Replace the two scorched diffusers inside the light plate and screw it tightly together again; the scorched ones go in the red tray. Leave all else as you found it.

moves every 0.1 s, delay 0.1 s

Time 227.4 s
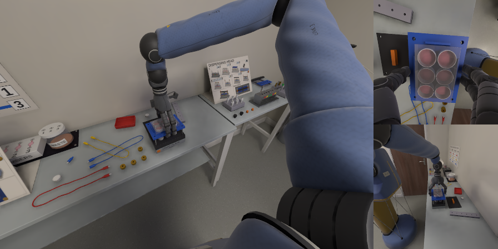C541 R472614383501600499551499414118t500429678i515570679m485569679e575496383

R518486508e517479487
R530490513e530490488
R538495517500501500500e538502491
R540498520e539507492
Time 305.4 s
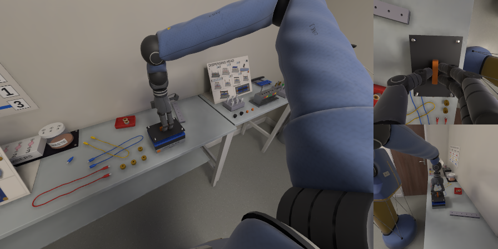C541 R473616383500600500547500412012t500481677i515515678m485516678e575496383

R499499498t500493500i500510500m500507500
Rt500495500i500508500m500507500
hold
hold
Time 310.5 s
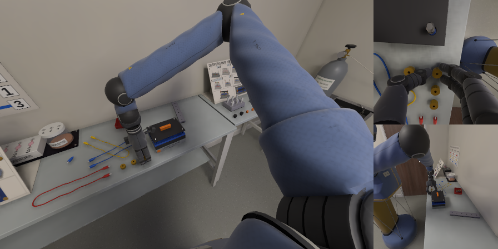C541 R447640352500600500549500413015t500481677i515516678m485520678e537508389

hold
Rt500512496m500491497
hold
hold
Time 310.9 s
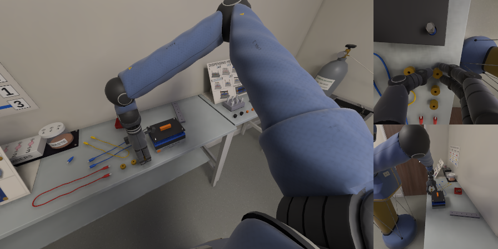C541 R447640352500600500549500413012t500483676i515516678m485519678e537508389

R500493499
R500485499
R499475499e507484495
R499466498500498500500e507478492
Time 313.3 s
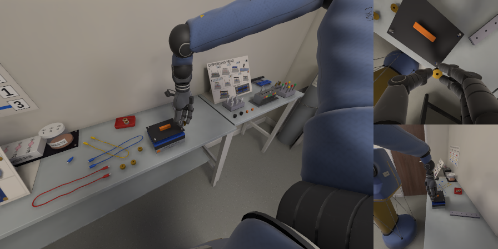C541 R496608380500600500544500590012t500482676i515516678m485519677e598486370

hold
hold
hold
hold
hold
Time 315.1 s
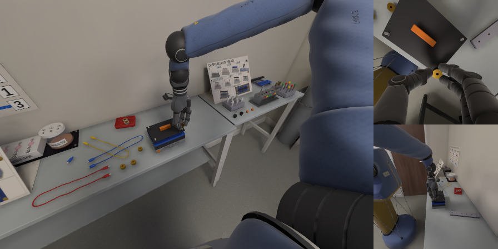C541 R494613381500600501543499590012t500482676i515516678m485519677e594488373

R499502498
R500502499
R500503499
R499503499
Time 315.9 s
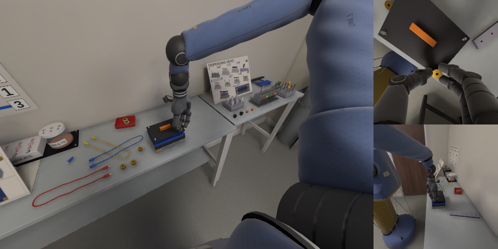C541 R493615381500600501543499590012t500482677i515515678m485518677e594489374

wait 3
R499498499500501500500
R499498499500505500500t500511495i500493497m500492497
R499498499500521500500i500493498
R499498500500538500500t500510496i500494498e502506502
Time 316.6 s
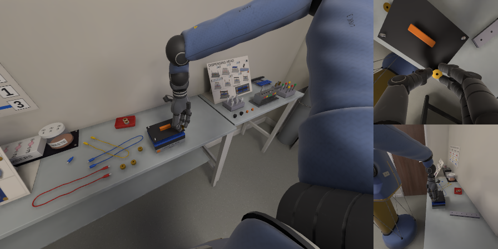C541 R493615381500600500550500586012t500482677i515515678m485519677e594490374

R499498500500545500500t500509496
R499498500501546500500m500493498
R499498500501546500500e502507503
R499498500500546500500
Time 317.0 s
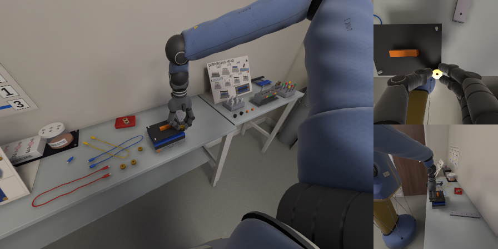C541 R493615381500600500594500535012t500482676i515515678m485519677e594492375

R499498500500546500500e502505502
R500498500500546500500t500509497i500494498
R500498499500547500500
R500498499500547500500e503508502
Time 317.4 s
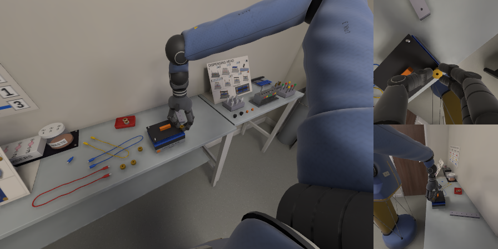C541 R493615382500600500594499465013t500482676i515515678m485519678e595494376

R500498499501546500500
R500498499501546500500
R500498499500546500500e504507502
R500499499500546500500
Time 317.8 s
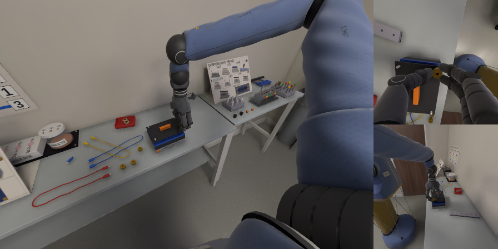C541 R494615382500600500547500412013t500482676i515516678m485519678e596498377

R500499498500547500500e504507501
R500498498500547500500
R499498498500546500500e504507501
R499499498500546500500
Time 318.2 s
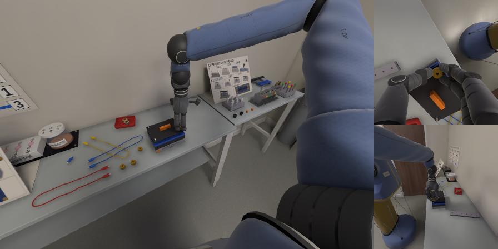C541 R494615382500600499478499403013t500482676i515516678m485519678e598499378

R499498498500546500500e505506501
R499498498500546500500
R499498498501547500500
R499498498501547500500e504506501
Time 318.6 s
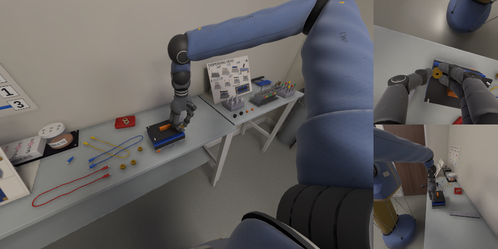C541 R495615382500600499419499441013t500482677i515516678m485519677e599502378

R499499498500546500500
R498498498500546500500e503505501
R498498498500546500500
R498498498501546500500e503507502
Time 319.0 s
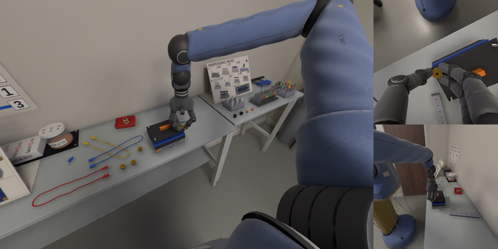C541 R495615381500600500400500509013t500482677i515515678m485519677e599504379

R498498498501547500500e502504501
R498499499500546500500
R498498499500545500500e502506502
R498498499501541500500t500507497i500496498m500495498e500497499
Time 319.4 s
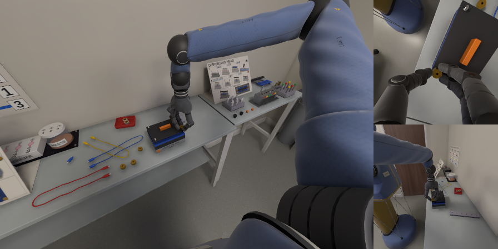C541 R494615381500600500430500572012t500482677i515515678m485518677e599505380

R498499499501524500500t500502499i500499499m500498499e499489496
R499498499t500499500i500501500m500501500e501488495
R500497499500499500500t500498500i500503500m500503500e502490496
R500496499500494500500t500497500i500504500m500504500e502491496
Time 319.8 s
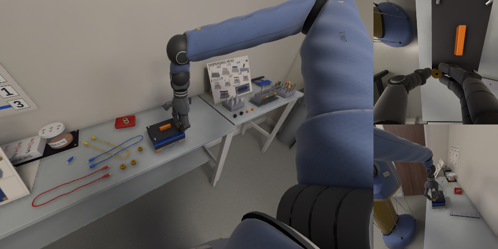C541 R494615381500600501454499589015t500480677i515516678m485519677e598501378

R500496499500479500500t500496500i500505500m500505500e502493496
R501498499500462500500m500502500e503496497
R501499499500454500500i500504500m500499500
R500498500500453500500m500499500e502498498
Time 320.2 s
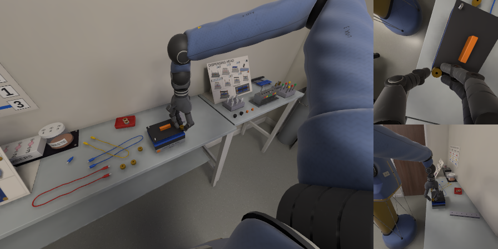C541 R495615381499600500422499563024t500476677i515521678m485523677e598498377

R500498500500454500500
R500498500500453500500e501497498
R500499500500453500500
R499499500500454500500e499497499
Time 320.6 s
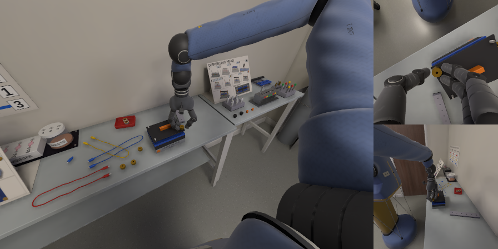C541 R495615381499600500400499496024t500476677i515523678m485522677e598496376

R499499500500454500500
R499498500500453500500e498495498
R499498500500453500500
R499498500501454500500e500503501
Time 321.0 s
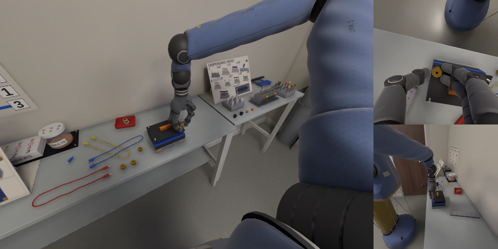C541 R495615382499600499428499431024t500476677i515523678m485522677e597494375

R499499499500455500500
R499499499500455500500
R498499499500454500500
R498499499500454500500e496495499
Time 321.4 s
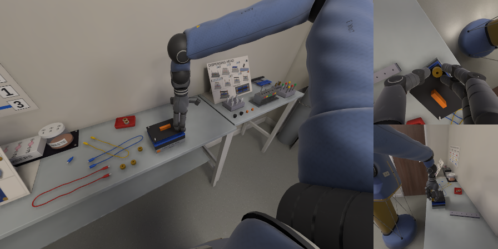C541 R494615382500600499490499401024t500476677i515523678m485522677e597494375

R498498499501454500500
R498498498501453500500
R498499497500453500500e496496499
R498499498500453500500
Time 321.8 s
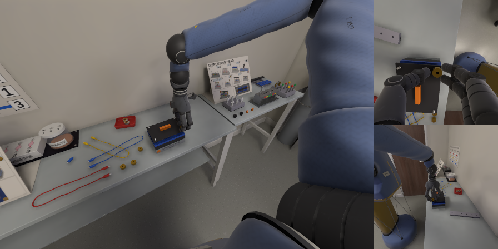C541 R494615382500600499558499419024t500476677i515523678m485522677e595491375

R498498498500454500500e498495498
R499498498500454500500
R499498497500453500500e499495497
R499499497500453500500
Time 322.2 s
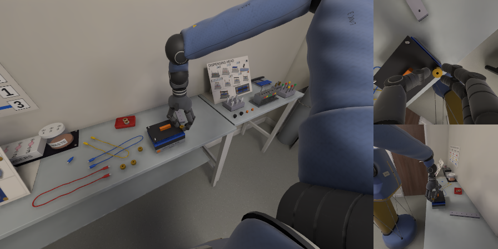C541 R493615382501600500597499477024t500476677i515523678m485522677e593488374

R499499497500454500500e499495498
R499498498500454500500
R500498498500453500500
R501499497500453500500e501496497
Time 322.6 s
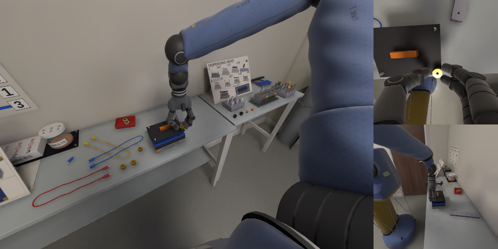C541 R493615381501600500588499548024t500476677i515523678m485522677e592485373

R501499497500454500500
R500498498500454500500e501495497
R500498498500453500500
R501498498500454500500e501496497
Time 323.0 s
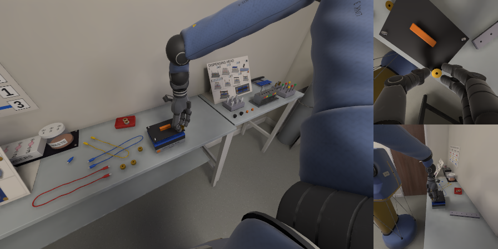C541 R493615381500600501535499594024t500476677i515523678m485522677e591482371

R501499498500468500500
R500499498500487500500
R499499499
hold
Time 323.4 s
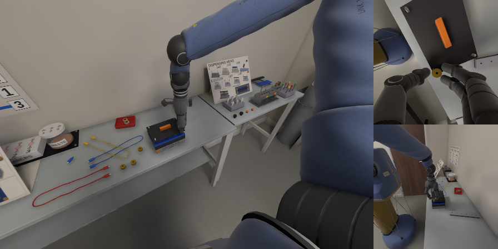C541 R494615381500600501497499600024t500476677i515523678m485522677e591481370

Rt500503499i500499500
R500499498t500506499i500496500m500497500
R500501498500502500500t500506500m500497501e505511505
Ri500496500m500497500e507516507
R499500500500502500500t500499500i500495500m500496500e506515506
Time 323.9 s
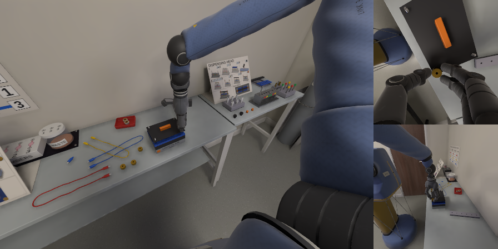C541 R494615381500600500498500600018t500480676i515520678m485521678e592482371

R499499500500503500500m500501500e504510504
R499499499500503500500i500495500m500501500e502506503
R499499498501516500500i500495500e502505503
R499499498501534500500t500503499i500499499m500498499
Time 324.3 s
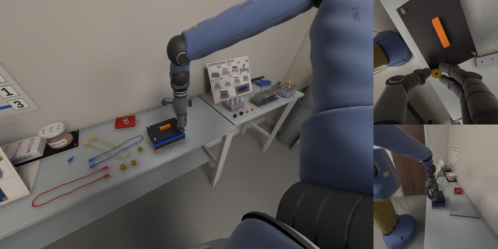C541 R494615381500600500502500600017t500478677i515516678m485520678e593486372

R499499499500544500500t500505498i500498498m500496499e502508503
R499499499500546500500t500507498i500496498m500494499
R499498499500547500500t500507497i500495498m500493498
R499498499500547500500t500508498i500494498m500493498e501507503
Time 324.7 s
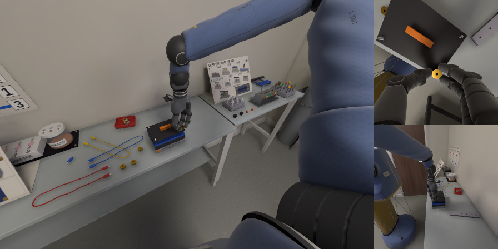C541 R493615381500600501559500581014t500481676i515515677m485520678e593488373

R499499499500546500500t500508497m500492497
R499498499500546500500i500494498e502507503
R499498499500547500500
R499499499500547500500i500493498e503508503
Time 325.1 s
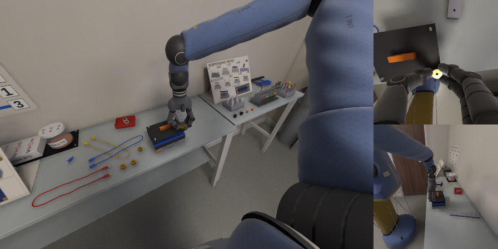C541 R493615381500600500598500522013t500482676i515515677m485519678e594490375

R499499499500546500500
R499498498501546500500
R499498498501546500500e503507502
R499499499500545500500e501500500
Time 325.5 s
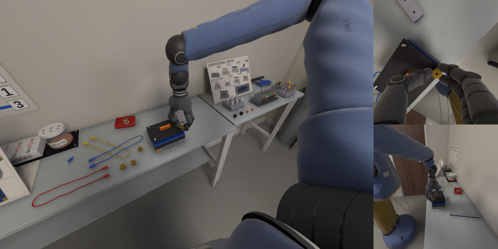C541 R493616382501600500588500452013t500481676i515514678m485519678e595494376

R499498499500545500500e501498499
R499498498500546500500
R499499498500546500500e505506501
R499499499500546500500
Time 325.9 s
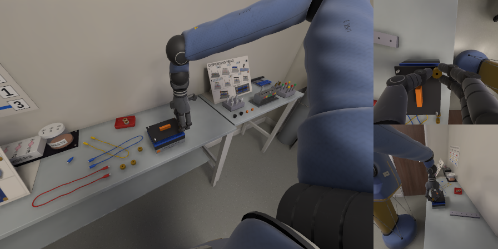C541 R494616382501600499536499407013t500481676i515514678m485519677e595494376

R498498499501547500500
R498498499501547500500e506508502
R499499499500547501500
R498498499500546501500e506507501
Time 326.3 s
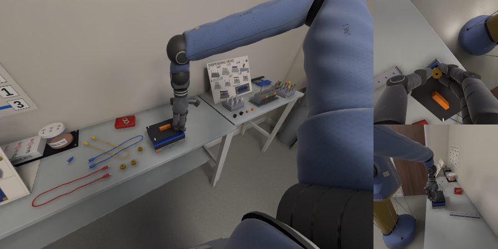C541 R494615382500600499465500406013t500481676i515514678m485519677e596496377

R498498499500546500500
R498499499501547500500e503506502
R498499499501547500500
R498498499500546500500e504508502
